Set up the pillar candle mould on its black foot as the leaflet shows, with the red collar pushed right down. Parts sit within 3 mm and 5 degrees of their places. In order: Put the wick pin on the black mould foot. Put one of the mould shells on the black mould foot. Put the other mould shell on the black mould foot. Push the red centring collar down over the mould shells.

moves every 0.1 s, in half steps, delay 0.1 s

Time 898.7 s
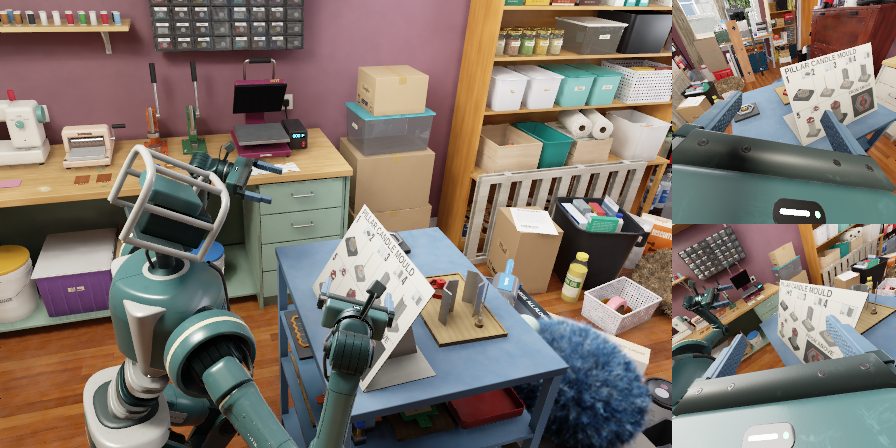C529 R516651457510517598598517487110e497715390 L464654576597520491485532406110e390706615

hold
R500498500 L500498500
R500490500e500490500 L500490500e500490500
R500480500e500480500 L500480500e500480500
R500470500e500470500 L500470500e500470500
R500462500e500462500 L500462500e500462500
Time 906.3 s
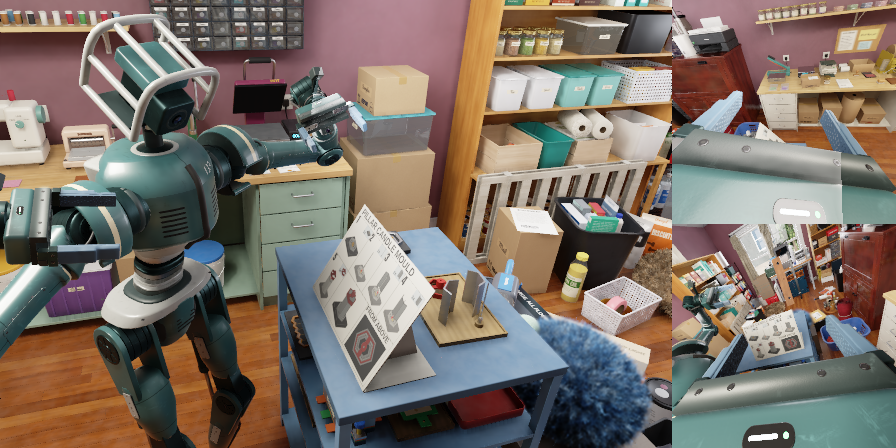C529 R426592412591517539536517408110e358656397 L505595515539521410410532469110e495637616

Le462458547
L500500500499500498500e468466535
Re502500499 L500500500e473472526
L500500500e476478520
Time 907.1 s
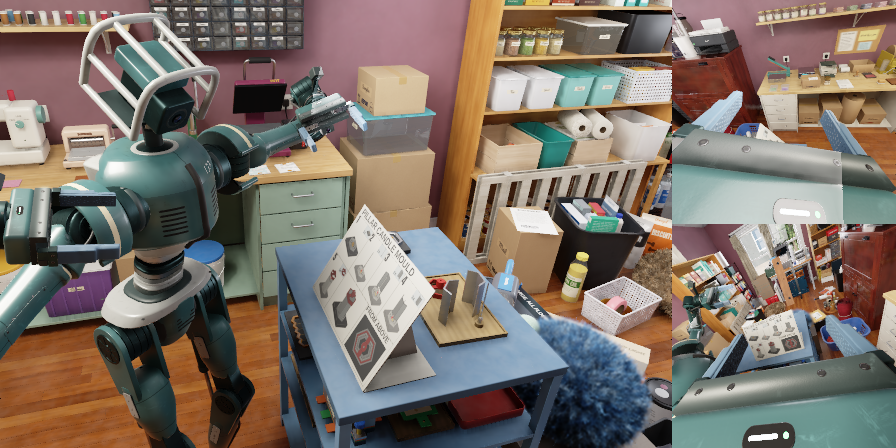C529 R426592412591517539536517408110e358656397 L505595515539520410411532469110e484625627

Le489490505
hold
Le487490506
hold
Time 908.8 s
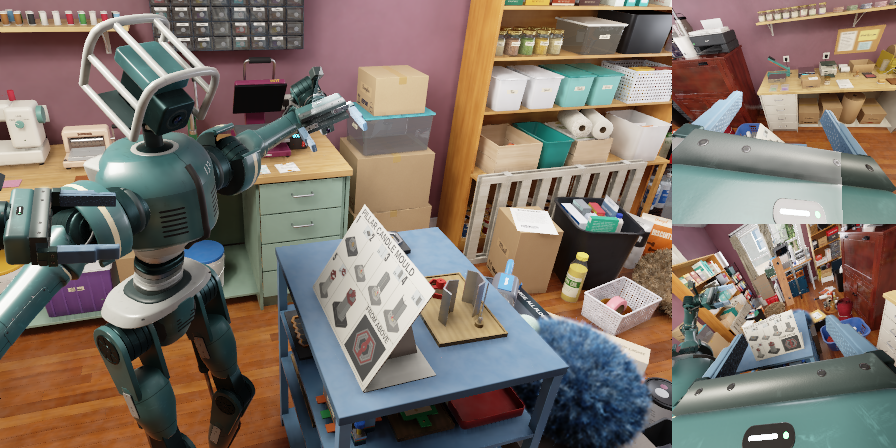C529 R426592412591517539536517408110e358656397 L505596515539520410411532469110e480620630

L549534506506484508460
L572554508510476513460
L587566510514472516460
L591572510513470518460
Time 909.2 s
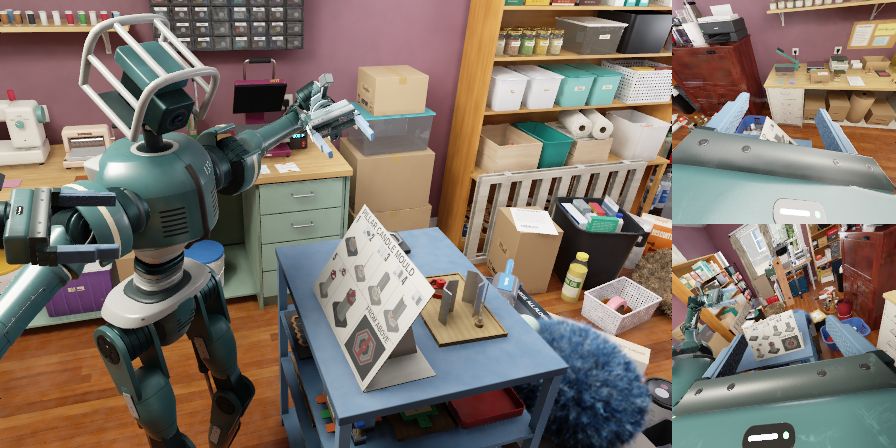C529 R426592412591517539536517408110e358656397 L516604516548528417413528459083e481620629

L592576512513468518460
L589578511511468519464
L587578512512468521500e521478479
L585578511510470522500e523474474
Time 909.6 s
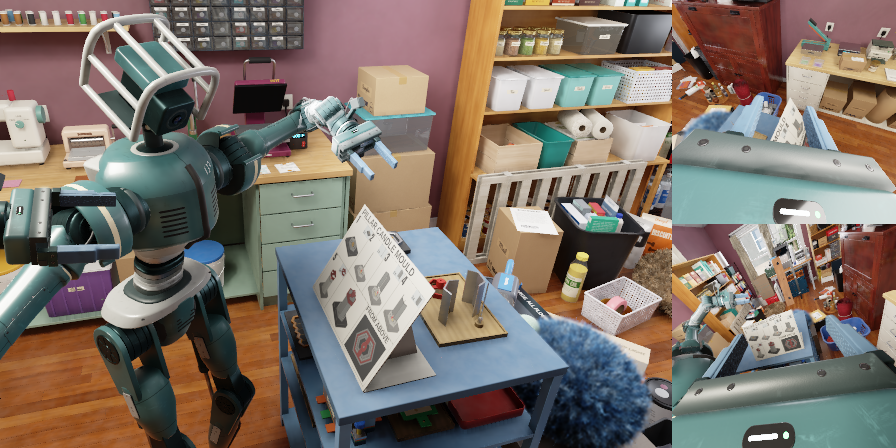C529 R426592412591517539536517408110e358656397 L535620518560542432421520442047e485617625

L585578511509470520500
L583582512508470521500
L583582512508470521500
L580580511506472522500
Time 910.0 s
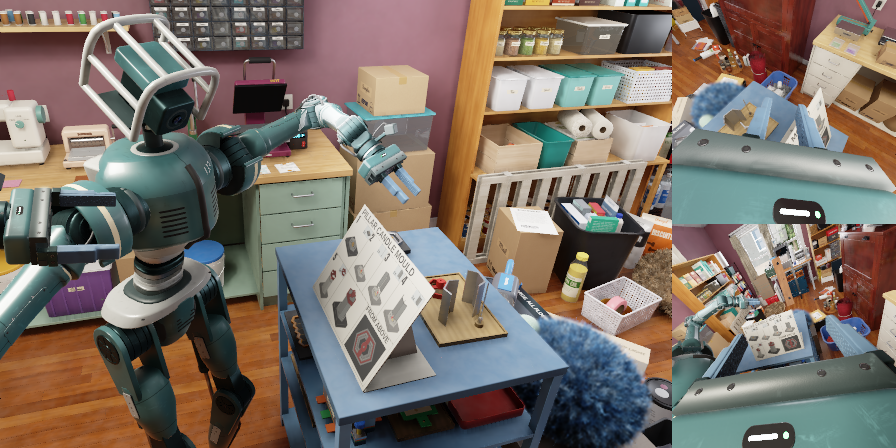C529 R426592412591517539536517408110e358656397 L553637521565556449433513427034e492613618

L578580510504472522500e534484451
L578582510504472522500e533484449
L578580510503472521500
L575582509501474522500
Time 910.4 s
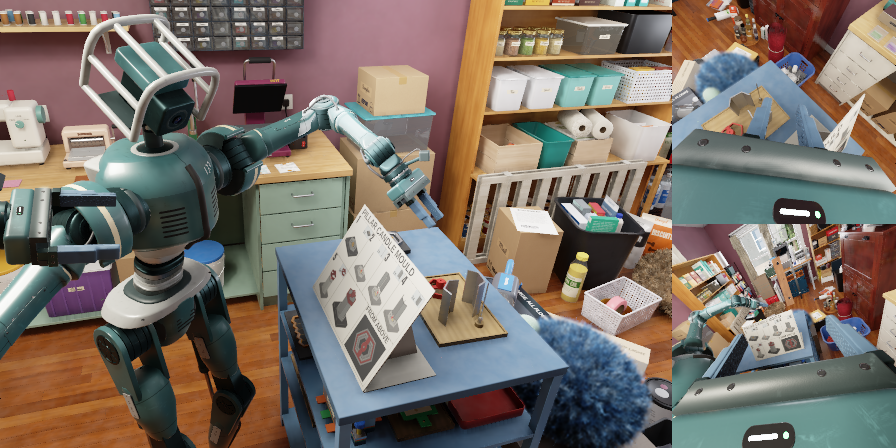C529 R426592412591517539536517408110e358656397 L570654523564568465447506415034e499610607

L575584509499476522500
L574582507499482516500
L573582505499490507500
L571580504
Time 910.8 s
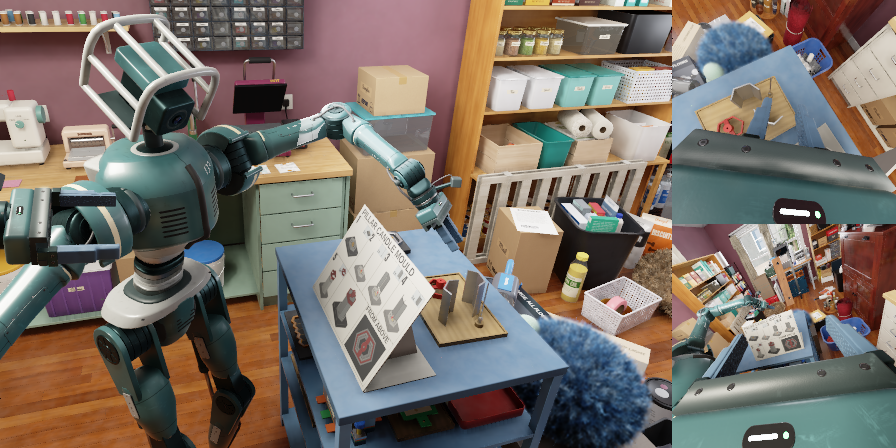C529 R426592412591517539536517408110e358656397 L586672525559577475460500408034e507615594

L565576502
L550562503e516532459
L534544502
L518520500
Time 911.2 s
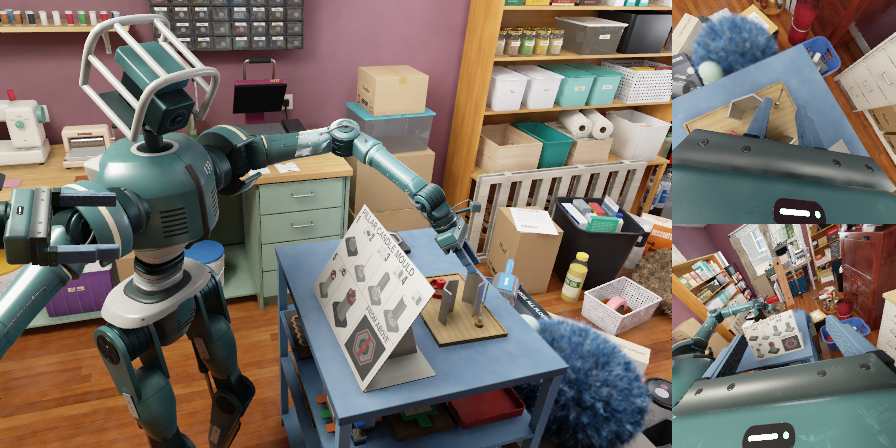C529 R426592412591517539536517408110e358656397 L598687526559577475461500408034e511622586

hold
hold
hold
L506514495501500502486
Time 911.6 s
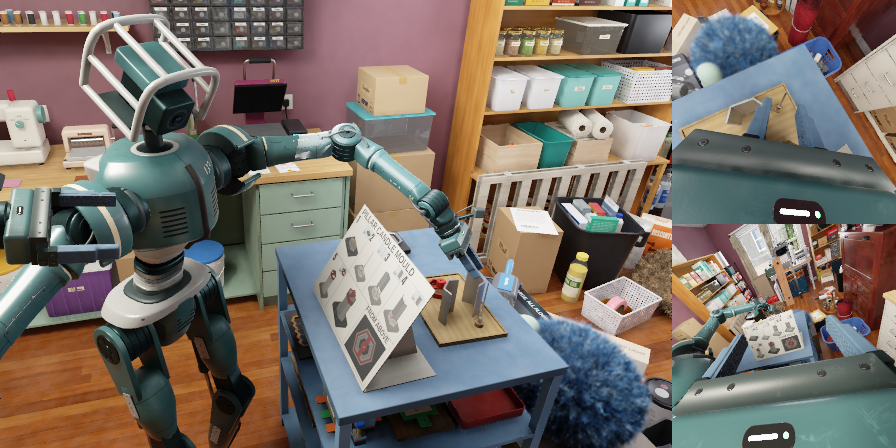C529 R426592412591517539536517408110e358656397 L599688526559576475461500408034e511623585

L515530489
L520538486
L523536487
L521532488500500500500
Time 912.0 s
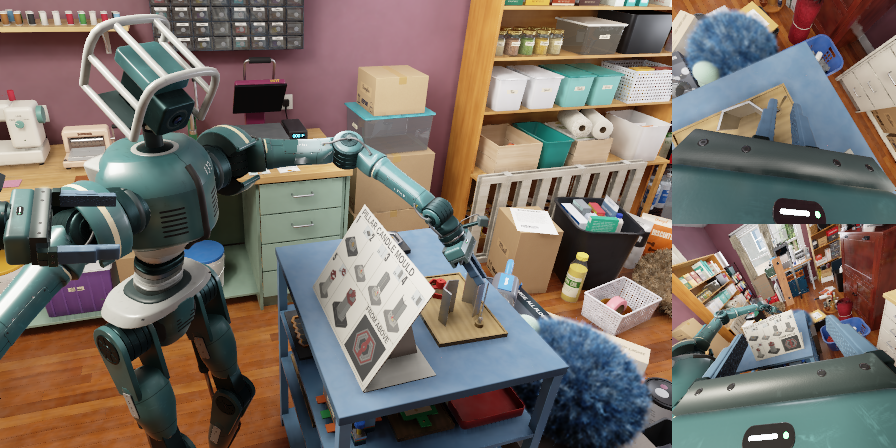C529 R426592412591517539536517408110e358656397 L603695524558577475461500408020e513628579

L520528491
L519522493
L515518495
L507510497
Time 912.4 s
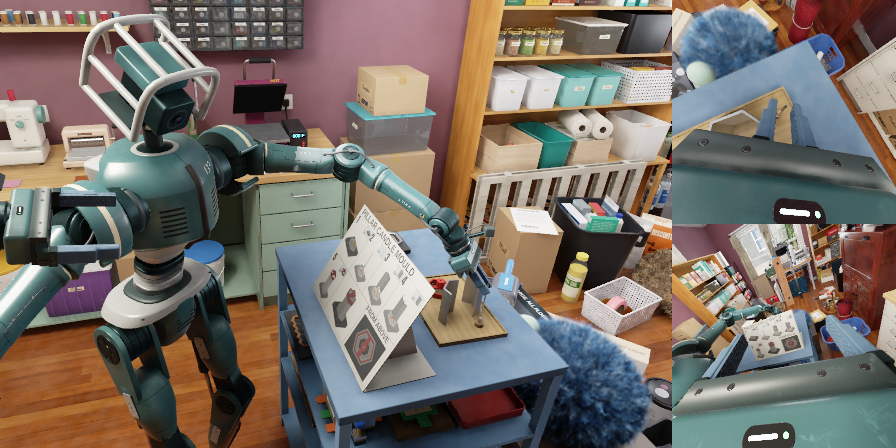C529 R426592412591517539536517408110e358656397 L607700522558577475461500408020e513634572

hold
hold
L500498500500500500480
hold
hold
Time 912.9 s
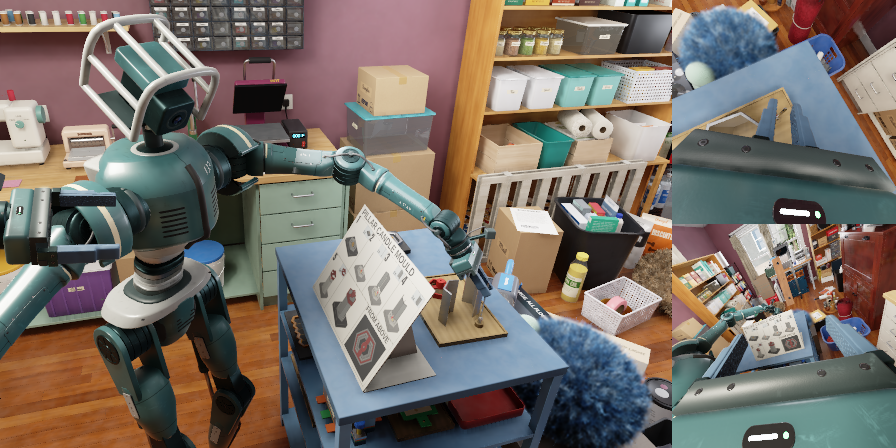C529 R426592412591517539536517408110e358656397 L607701522558577475461500408013e513635572

hold
L500498500
L500484500
L500468500
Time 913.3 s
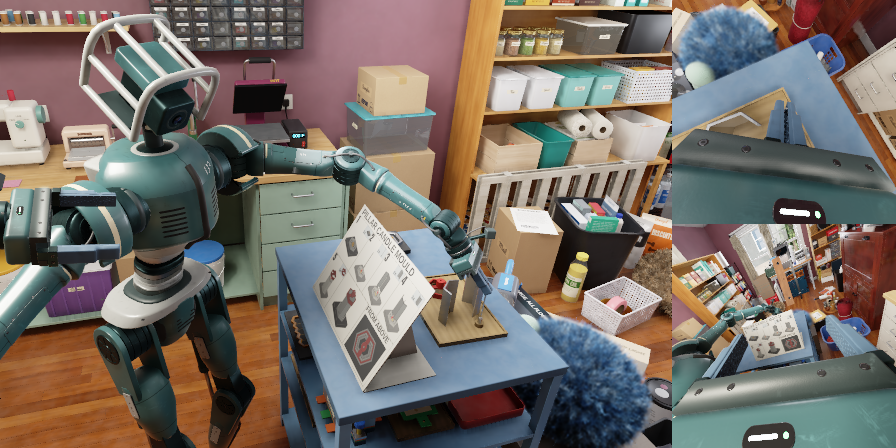C529 R426592412591517539536517408110e358656397 L607700522558577475461500408003e513634572

L500462500
L500470500
L500482500
hold
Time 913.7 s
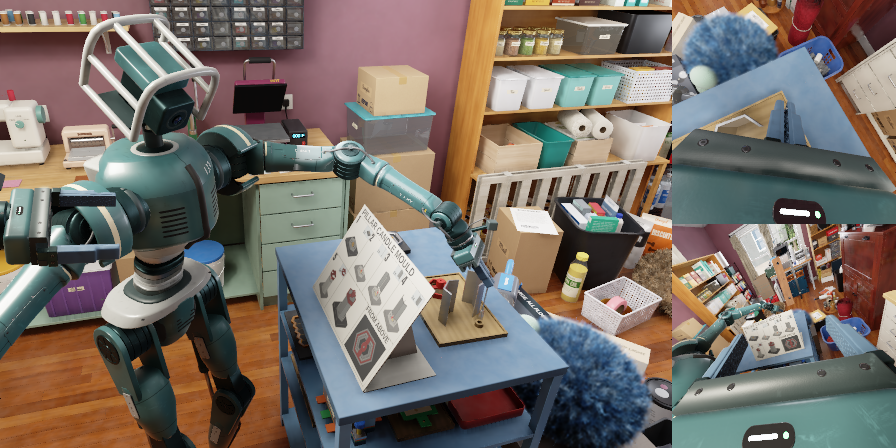C529 R426592412591517539536517408110e358656397 L607694522558577475461500408003e513630573

hold
hold
L490476498500496500500
L479450497500492500500
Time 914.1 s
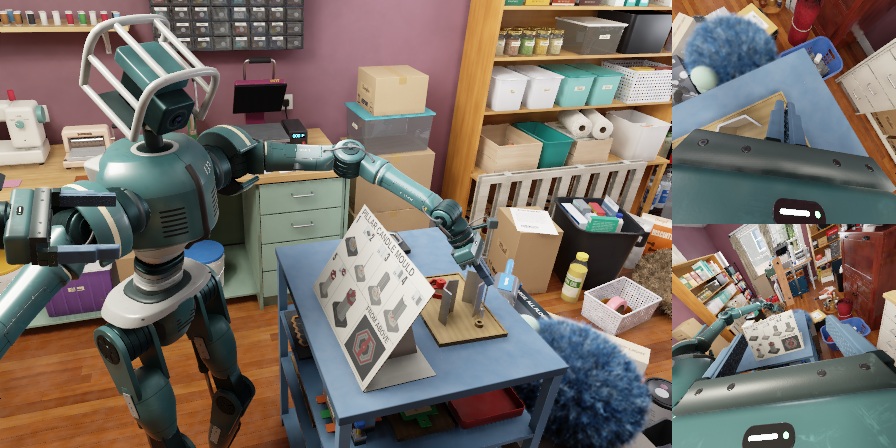C529 R426592412591517539536517408110e358656397 L607692522558577475462500408003e513629574

L462424505500488500500
L450414517500486500500
L445416537500486500500
L442428556501484502500
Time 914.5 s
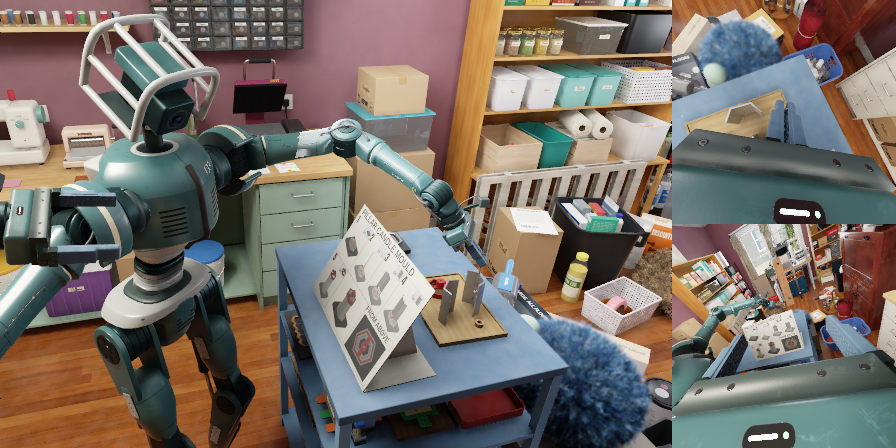C529 R426592412591517539536517408110e358656397 L597675525561577481471500404003e510616586

L442442574499484503500
L443456586499484503500
L448472595501484502500
L450484601501484502500
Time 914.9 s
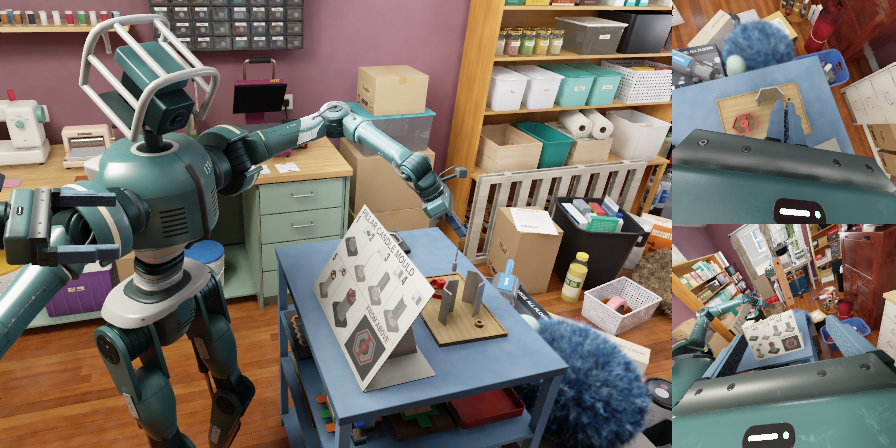C529 R426592412591517539536517408110e358656397 L585665542563577488482500402003e501612605

L452494604501484502500
L455502605501484502500
L457510606501484502500
L461514609500484500500
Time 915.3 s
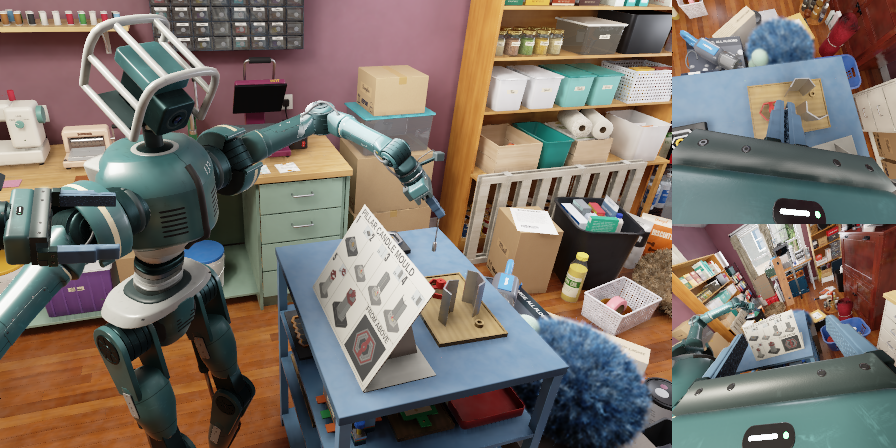C529 R426592412591517539536517408110e358656397 L575664564563577495493500400003e490620622

L463520608500484500500
L463524608501484502500
L464528606503484501500
L465532605502484499500
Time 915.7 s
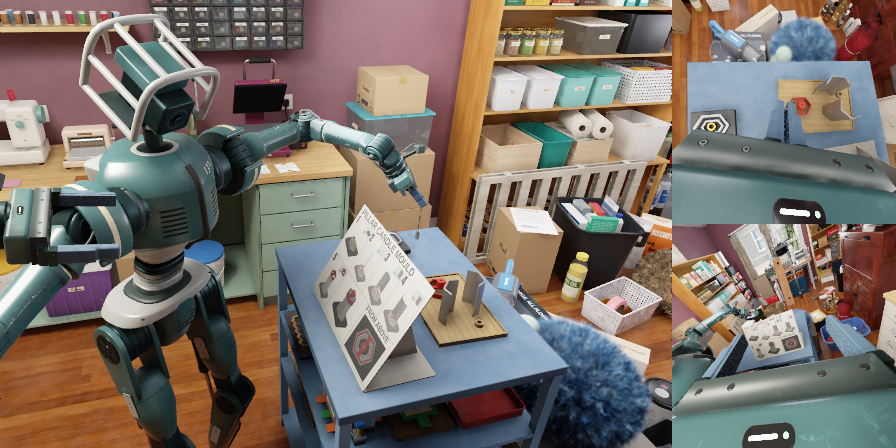C529 R426592412591517539536517408110e358656397 L567669586563577503505500400003e475632633

L467536604500484500500
L469540603501484502500
L470546600501484502500
L471552598500484500500
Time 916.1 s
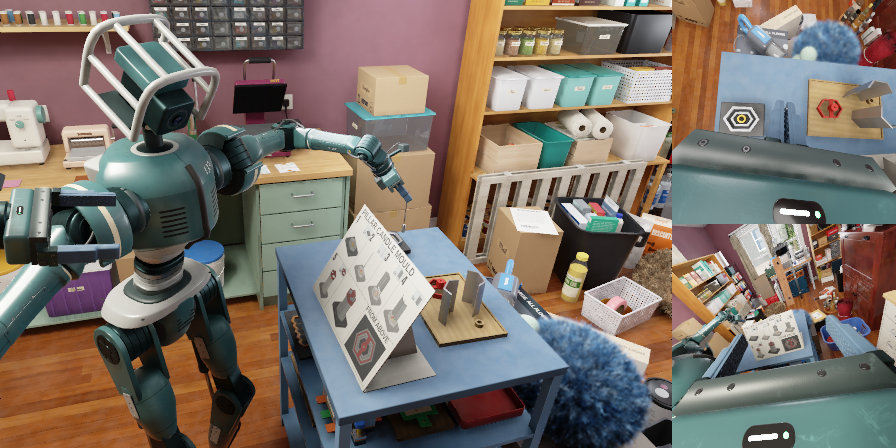C529 R426592412591517539536517408110e358656397 L560677608562577510516500401003e461641639

L475558592500484500500
L478562579500484500500e457524507
L484558554502488499500e472520502
L490546531500492500500
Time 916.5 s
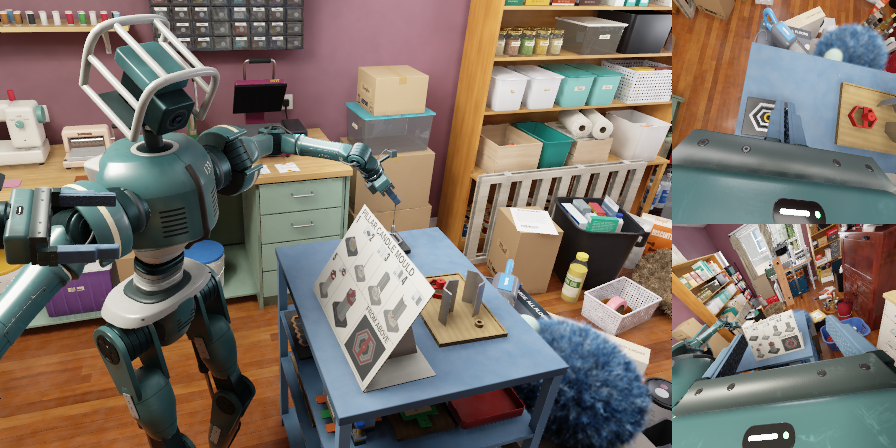C529 R426592412591517539536517408110e358656397 L555689624561577517527500404003e451647641

L497524512500496500500
L499510503
hold
hold
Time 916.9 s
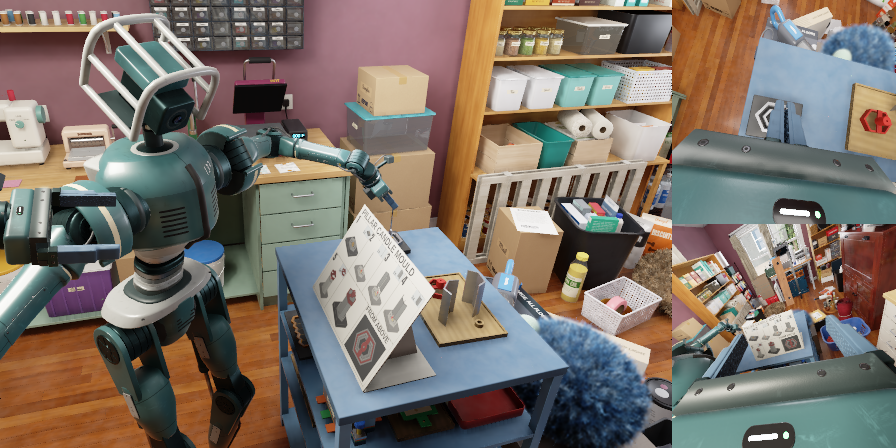C529 R426592412591517539536517408110e358656397 L555693625561577518528500404003e451647641

L500506500
L500514500500498500500
L500518500
L500518500
L500518500
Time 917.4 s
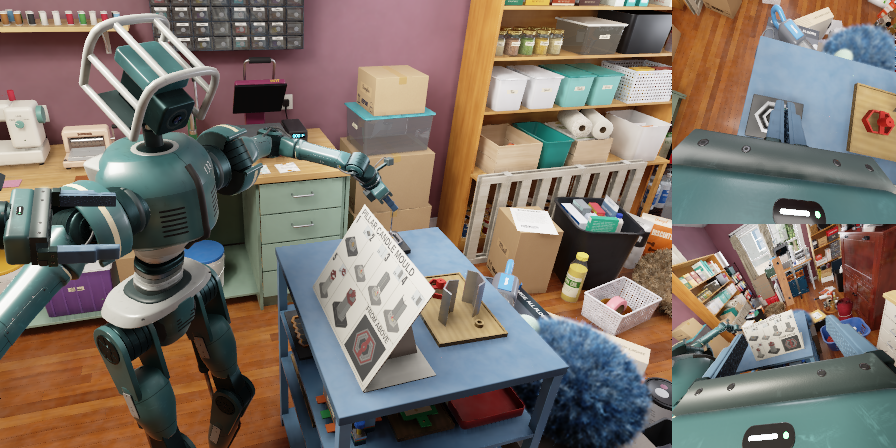C529 R426592412591517539536517408110e358656397 L555696626561577519529500404003e451646641

L499516498
L499510498
hold
hold
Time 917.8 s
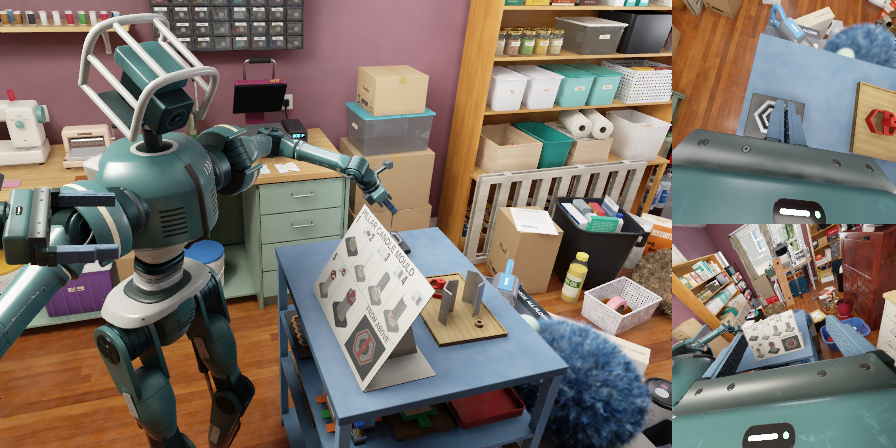C529 R425592412591517539536517408110e358656397 L555697625562576519529500404003e451646641

L498510501499500503521
hold
hold
hold
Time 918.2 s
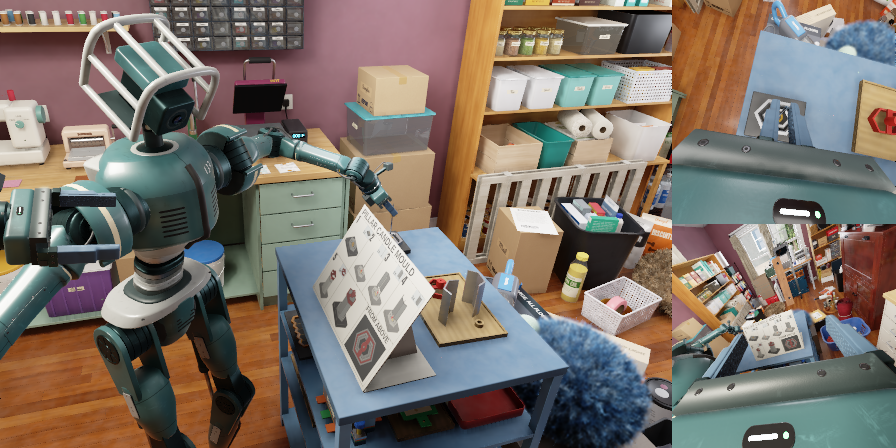C529 R426592412591517539536517408110e358656397 L555699626561577519529500404022e451646641

L497494499
L487480495
L474466492e475510503
L472452482498504501500e477510502
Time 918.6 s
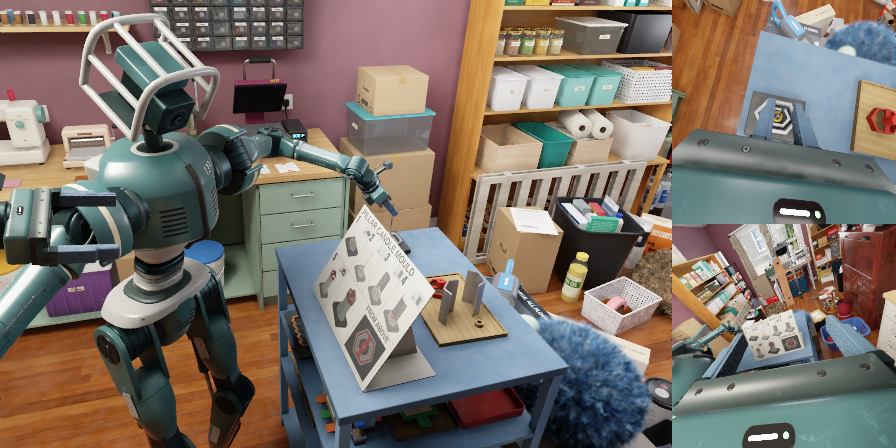C529 R426592412591517539536517408110e358656397 L553696625561577519529500404024e449647641

L478448468499508503500e487504502
L500456438498514505500e522488499
L520468411499520507500e553474495
L533482396499524507500e574468487
